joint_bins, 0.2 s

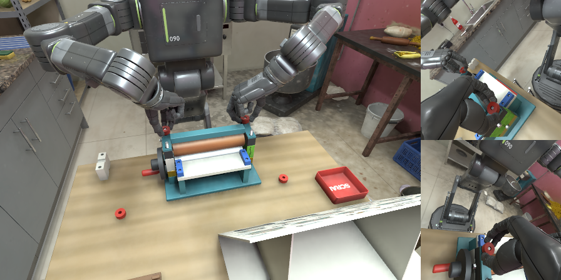R joints 89 26 -87 67 124 -103 -104, 461 -124 1058, 0 1 -100, -87 50 0, 17, tips 17 31 124, 24 63 125, 6 63 124, -10 40 59, -21 40 54. L joints 96 35 -98 82 130 -73 -71, 464 99 1058, -1 1 -100, 36 93 0, 17, tips 15 -32 123, 24 -64 125, 6 -64 124, -10 -40 60, -21 -39 54. Torso joints 364. Base. Camera 966 -114 1429, -75 17 -64, 23 97 -1

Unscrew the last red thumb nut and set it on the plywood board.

141 110 103 114 131 108 71 7 128 123 130 128 130 129 128 130 129 128 128 128 128 128 128 141 144 112 159 110 173 193 6 128 132 130 129 125 129 128 126 129 128 128 128 128 128 127 128 128 128 128
